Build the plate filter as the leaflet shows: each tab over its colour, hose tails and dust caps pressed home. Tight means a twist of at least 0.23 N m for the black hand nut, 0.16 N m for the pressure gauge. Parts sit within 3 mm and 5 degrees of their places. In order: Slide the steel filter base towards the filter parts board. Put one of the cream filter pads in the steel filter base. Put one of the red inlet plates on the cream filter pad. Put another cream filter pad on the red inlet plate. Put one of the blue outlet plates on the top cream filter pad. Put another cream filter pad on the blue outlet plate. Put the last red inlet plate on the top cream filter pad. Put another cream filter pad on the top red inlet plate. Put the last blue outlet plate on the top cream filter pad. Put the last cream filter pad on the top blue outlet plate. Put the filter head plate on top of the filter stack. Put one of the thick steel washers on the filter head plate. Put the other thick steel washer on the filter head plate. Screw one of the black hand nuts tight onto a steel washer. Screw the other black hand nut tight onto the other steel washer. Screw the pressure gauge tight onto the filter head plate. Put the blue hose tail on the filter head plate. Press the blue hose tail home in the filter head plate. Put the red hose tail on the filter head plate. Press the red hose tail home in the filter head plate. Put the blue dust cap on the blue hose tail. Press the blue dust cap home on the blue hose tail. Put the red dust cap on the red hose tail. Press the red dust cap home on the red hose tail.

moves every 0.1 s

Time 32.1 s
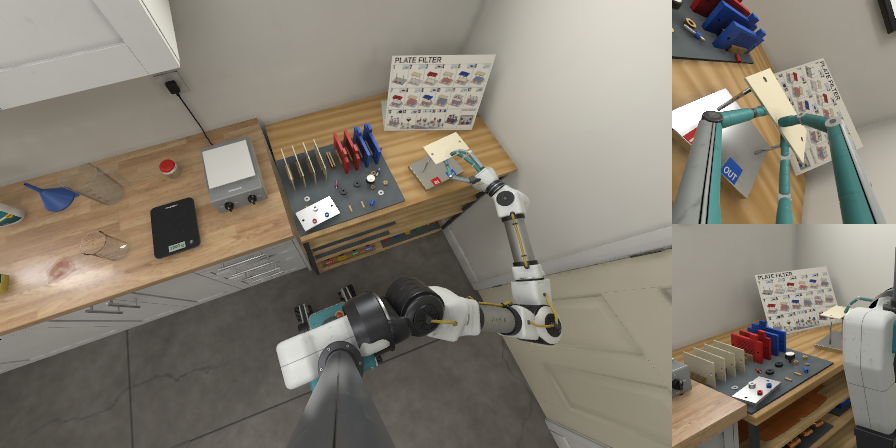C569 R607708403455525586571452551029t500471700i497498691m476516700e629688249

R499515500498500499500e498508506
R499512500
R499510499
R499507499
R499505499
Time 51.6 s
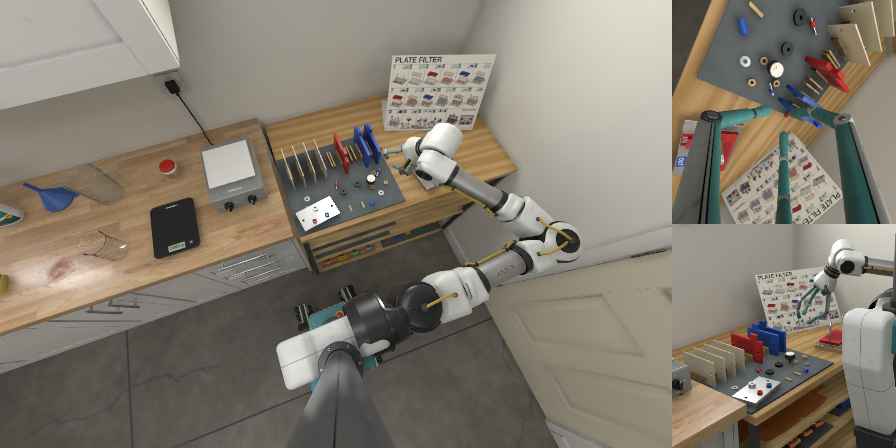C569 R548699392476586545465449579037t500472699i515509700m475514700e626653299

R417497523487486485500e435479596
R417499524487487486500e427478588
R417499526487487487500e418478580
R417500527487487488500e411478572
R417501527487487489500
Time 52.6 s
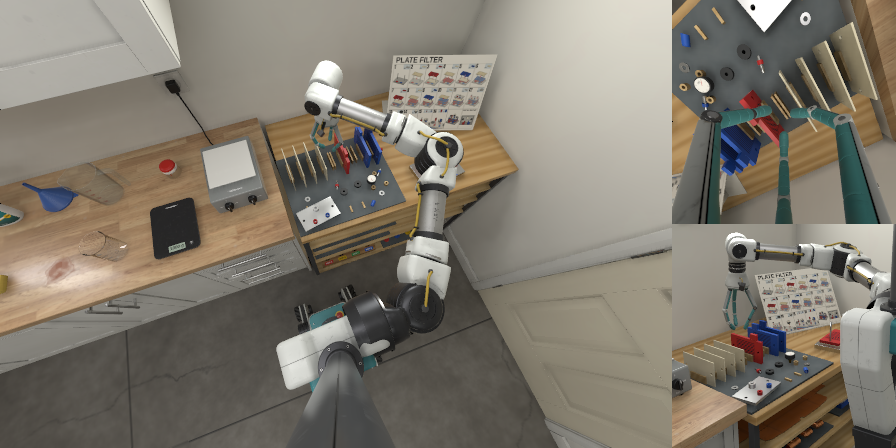C569 R486703410500600504426497568037t500472699i515509700m475514700e559641351

R471508508496495498500
hold
hold
hold
hold
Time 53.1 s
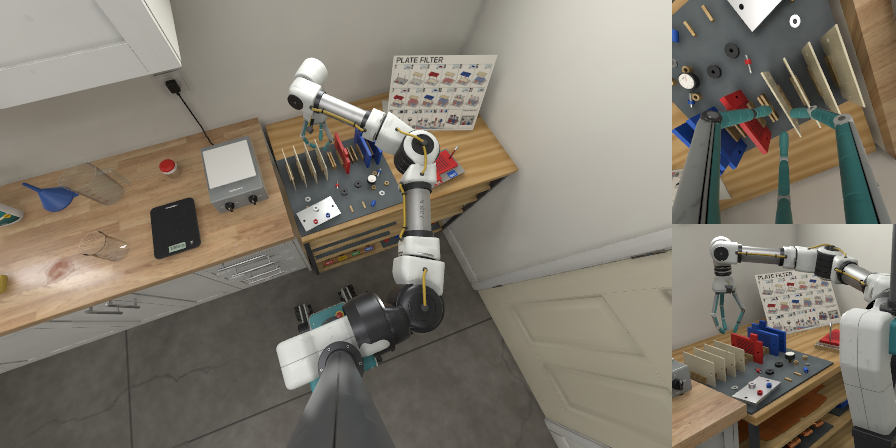C569 R479705412501600500424501564037t500472699i515509700m475514700e549642353

hold
hold
hold
R500499499
hold
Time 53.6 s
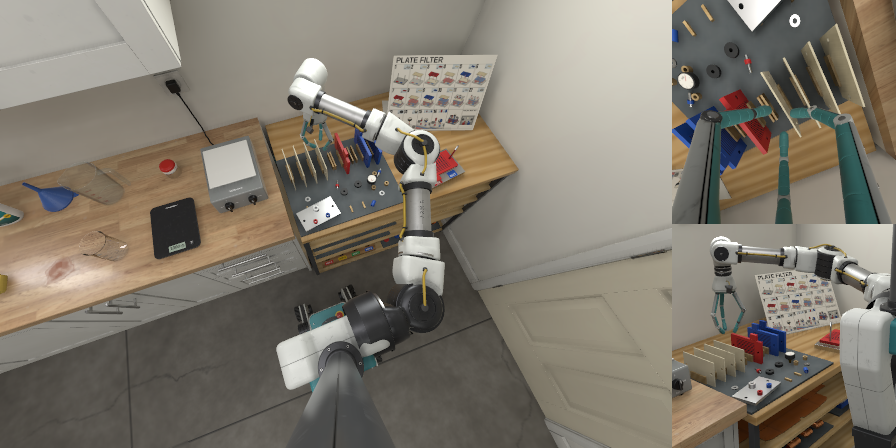C569 R479705412501600500424501564037t500472699i515509700m475514700e549642353

hold
hold
R500506498
R500516498e501507501
R500529497501500499500e503513501
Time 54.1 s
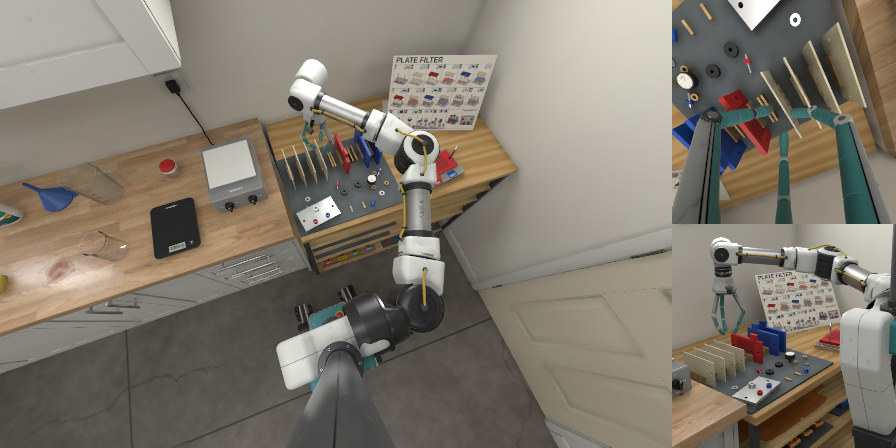C569 R479707412501600500424501564037t500472699i515509700m475514700e549643353

R500539498e502518502
R499540498e502519501
R498535498e499518502
R497524497e497512502
R496513497
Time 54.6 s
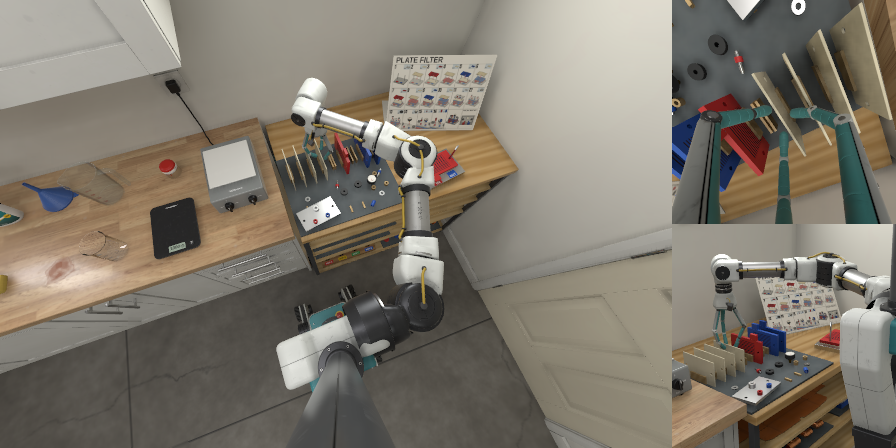C569 R479721412502600501424501564037t500472699i515509700m475514700e549649353

hold
hold
hold
hold
Ri477487490
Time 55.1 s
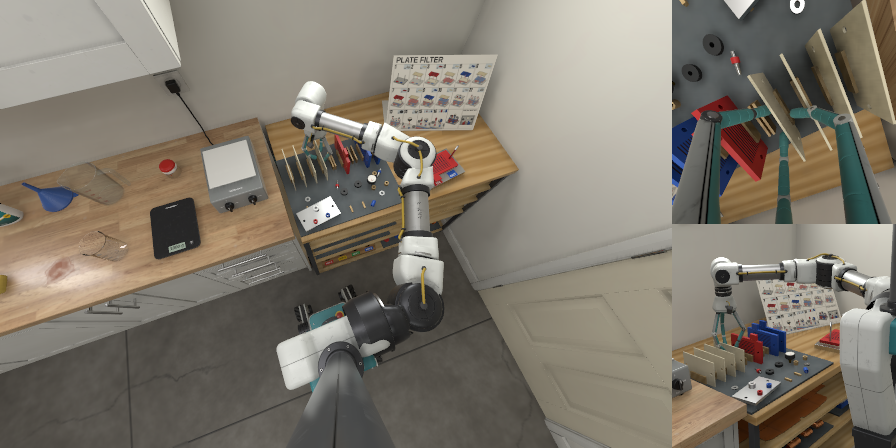C569 R478722411502600501424501564037t500472699i515509700m475514700e549649353

hold
Ri479488490
Ri483490489
Rt500500501i479488487m501501500
Rt500501501m502502500
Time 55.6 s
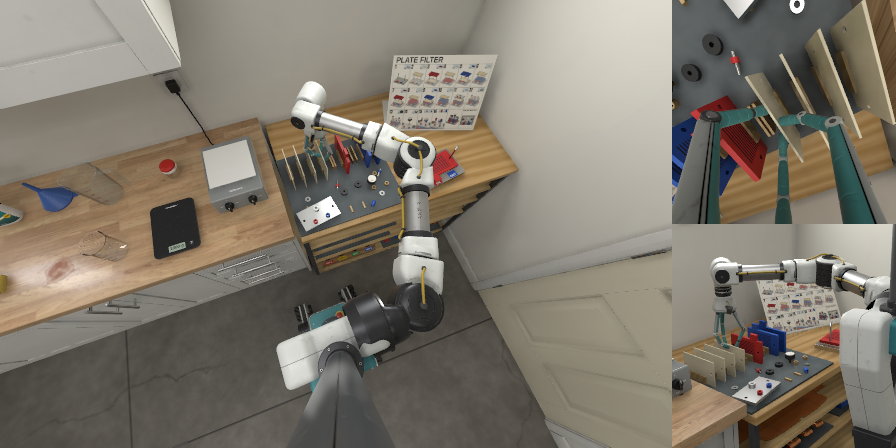C569 R478723411502600501423501564029t500470700i497498692m474513700e549649353

Rt500502500m503503499
R501499498500500500500t500504499m505505499
Rt500505498m506505499
hold
R500498499
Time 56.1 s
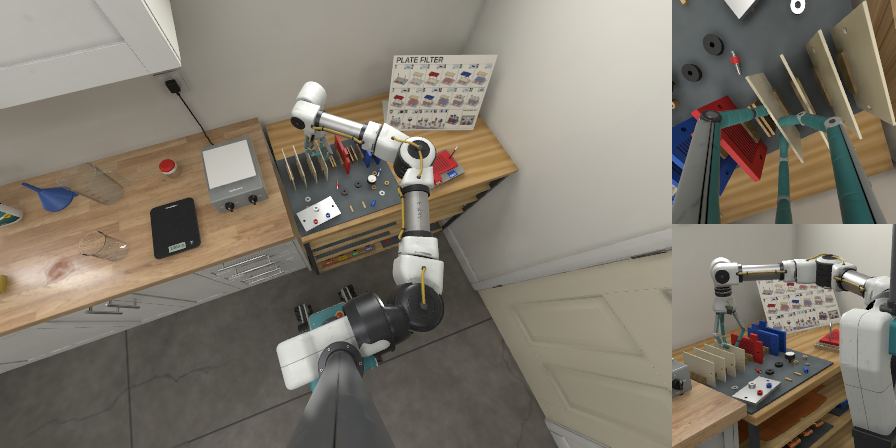C569 R478723411502600501423501564029t500471699i497498692m474515699e550649353

hold
hold
R500493499
R500487499
R500471498502500501500
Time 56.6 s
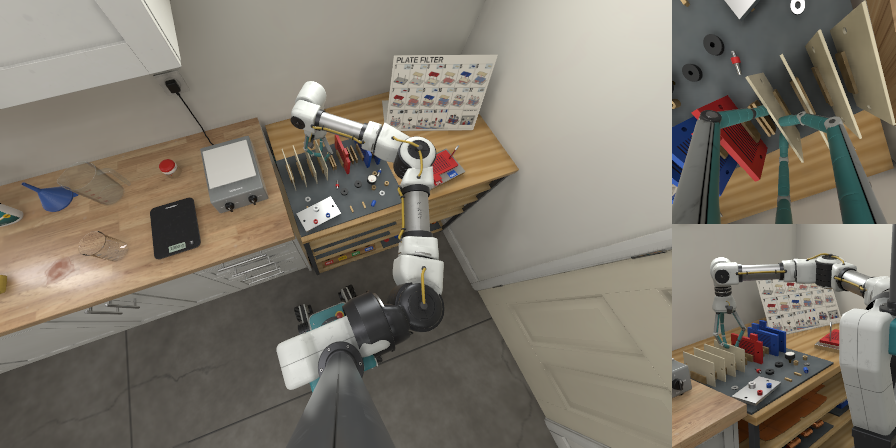C569 R478722411502600501423501564029t500471699i497498692m474515699e550649353

R500454498503500502500
R500438496506500503500
R501429495508500504500t500500501m502500500e515471495
R507429493509502505500m505500500e523470493
R516433490509504505500t500501501m508502500e534474489
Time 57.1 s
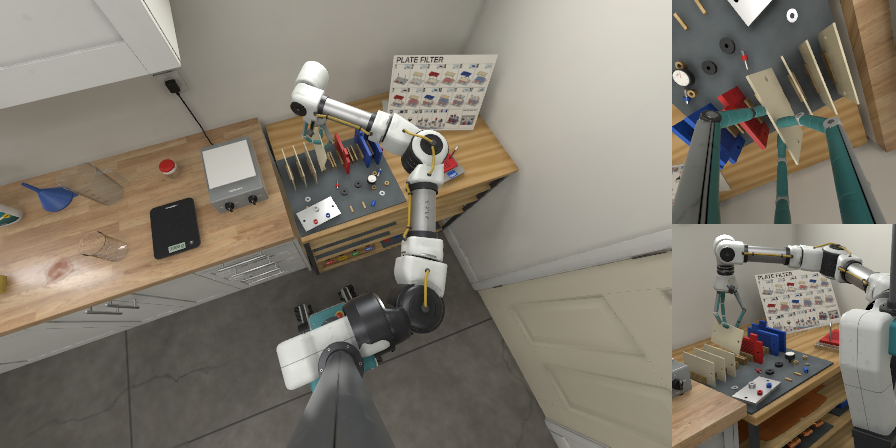C569 R479700411498600509423493564033t500469700i494496691m471512700e555640351

R531448485508507506500t500504501m512505500e548482486
R546462481507510505500t500506500m515508499
R560477476505513506500t500508498m517510498
R570487473504515506500
R576493470503516506500
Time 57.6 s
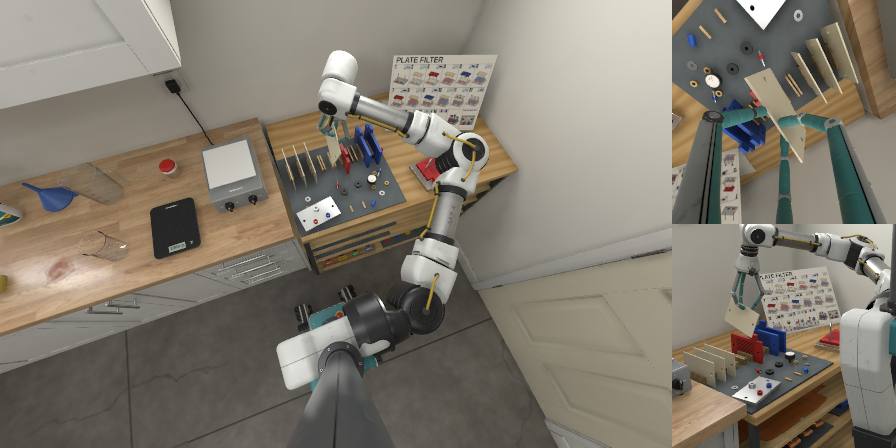C569 R496686406492598519434481572028t500471700i496499692m475516701e578636344

R578496469502517506500t500500499m499498498
R578496469502517506500t500499498m499496497e573515454
R577496469502517506500m500496496e569515449
R577496470502517506500t500502498m507501497e566517444
R577497471503517507500t500505500m514507499e562520439
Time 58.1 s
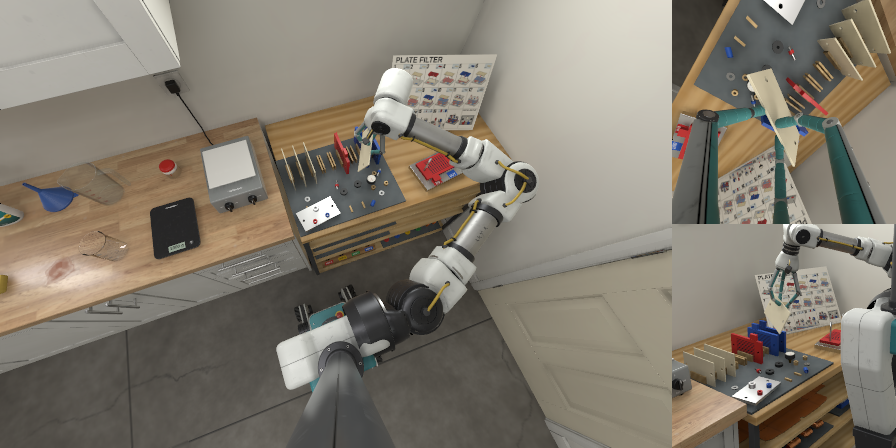C569 R525685395489596525454473584036t500468698i493495690m469509697e605642327

R578500475504517508500t500508500m519511500
R578503480506517510500
R579507487509518513500
R579511494512518515500
R580515501515518518500
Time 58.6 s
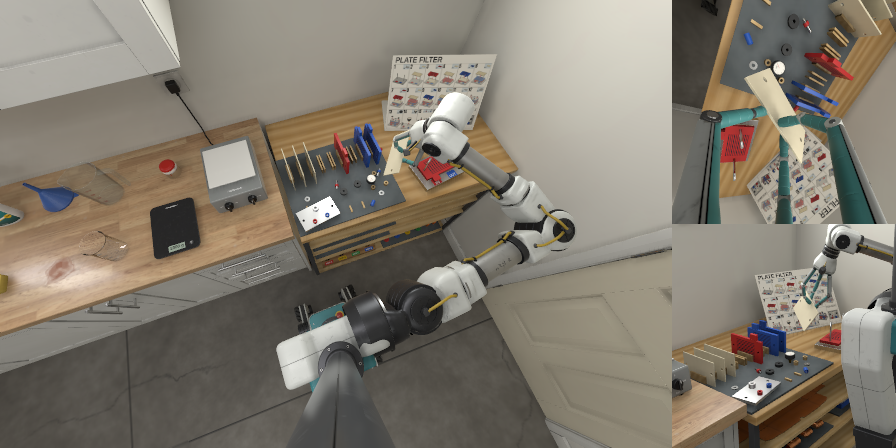C569 R555686390482591537479460589030t500471699i496498691m474515700e626652299

R580518506517517520500
R580521511519516522500
R579523513520516524500
R575524513519516526500
R570525512519516529500e499540439
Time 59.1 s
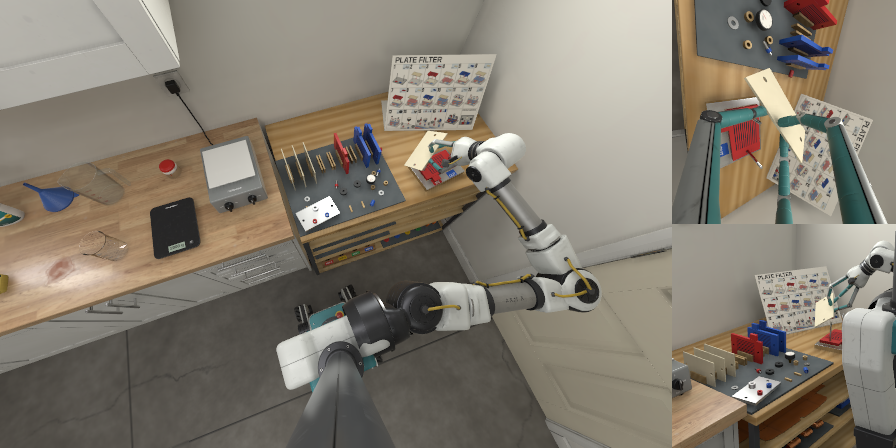C569 R584694396468572562513439578030t500471699i496498691m474515700e635661265

R561525511518516532500e495545452
R551527509517516536500e491552460
R541528507515515537500e489549472
R534526506513513537500e486552481
R525521504510510531500e485550491
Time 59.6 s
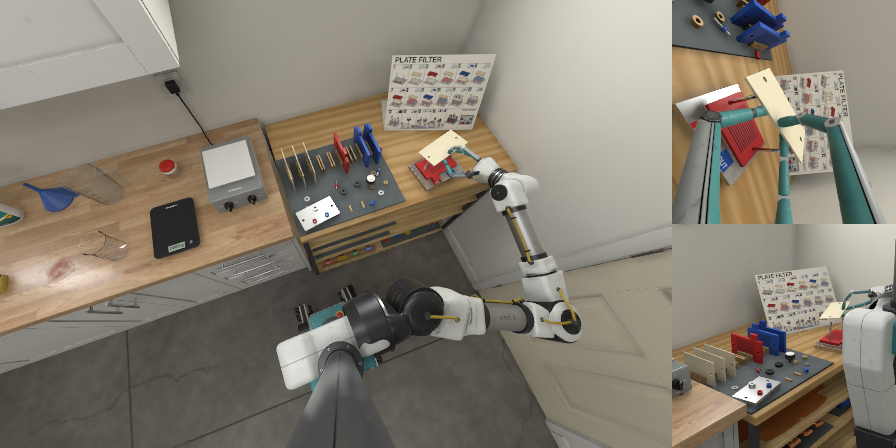C569 R603702401456539581556441558030t500471699i496498691m474515700e632678250

R517515503507507523500e486543497
R508508502504504514500e490529501
Re495515504
hold
R499499499
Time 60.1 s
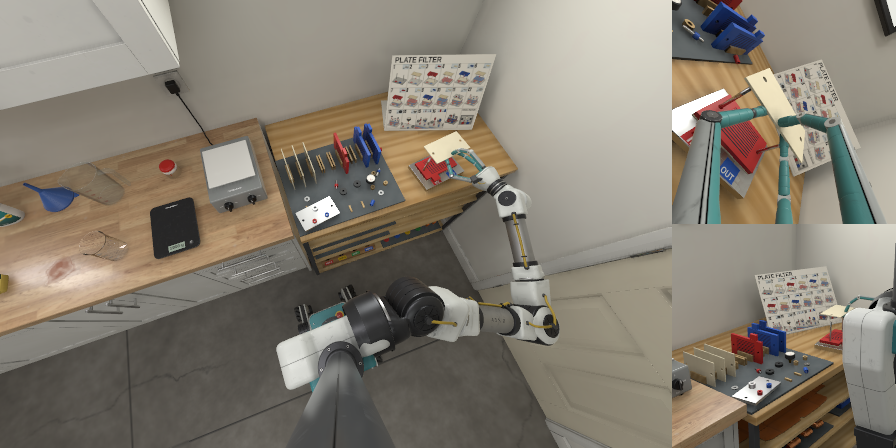C569 R608705403455524586571451551030t500471699i496498691m474515700e628689248

hold
hold
hold
hold
hold
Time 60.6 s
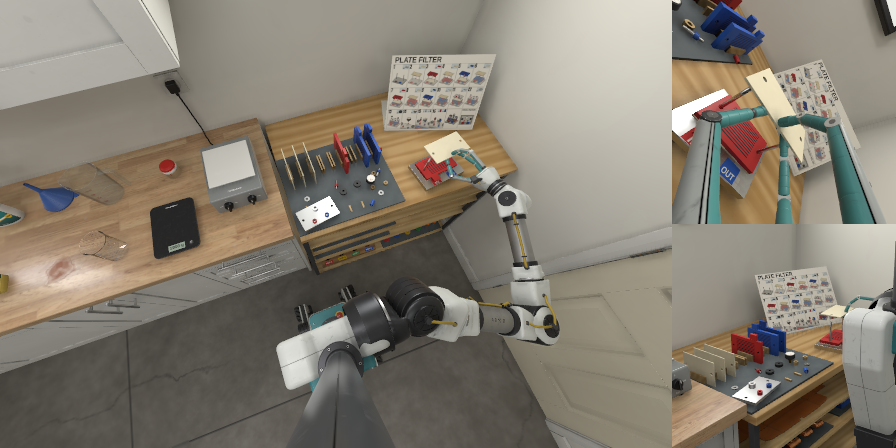C569 R608705403455524586571451551030t500471699i496498691m474515700e628689248

R499501499
R499504499
R499509499500500499500
R498513499500501498500
R498514499
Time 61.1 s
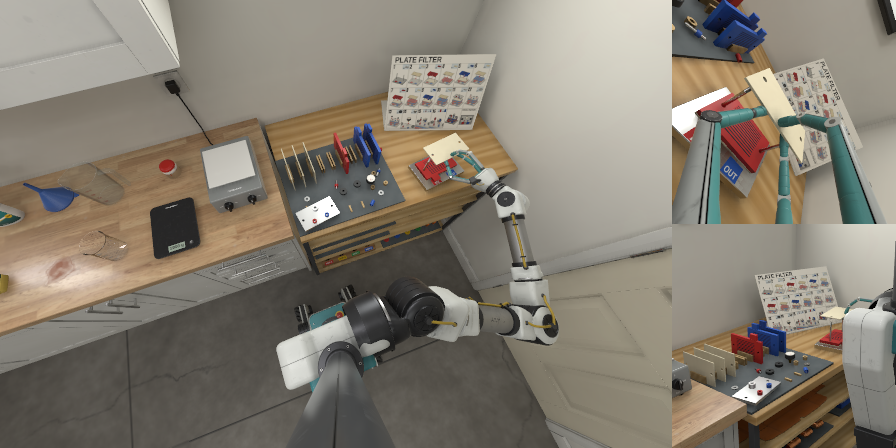C569 R608708403455524586571451551030t500471699i496498691m474515700e628689248

R498513499
R499511499
R499509500
R499507499
R498505499
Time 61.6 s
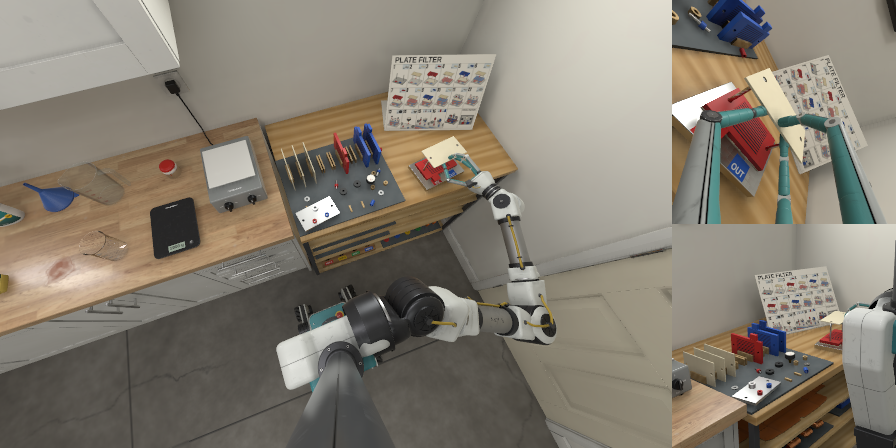C569 R608713403456525586571450550030t500471699i496498691m474515700e628691248

hold
R499500499
hold
hold
R499503499
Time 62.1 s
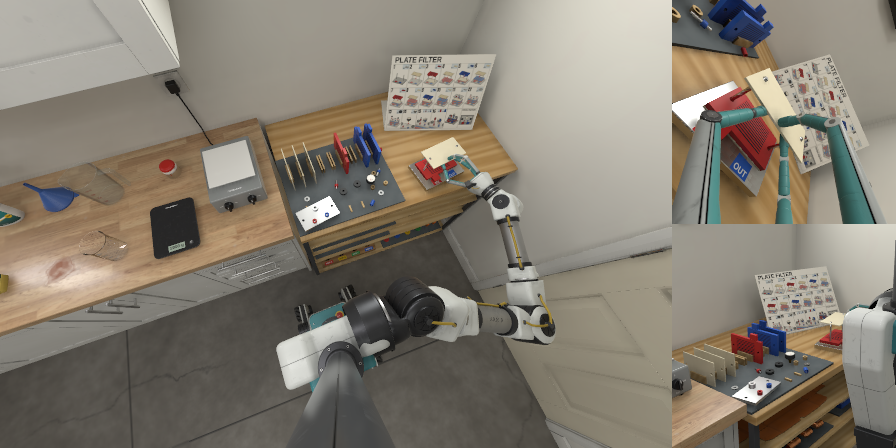C569 R608714403456525586571450550030t500471699i496498691m474515700e627691248

R499508499499500499500
R498519500497500498500
R498527500494500497500
R498532501492500496500
R499530501491500495500
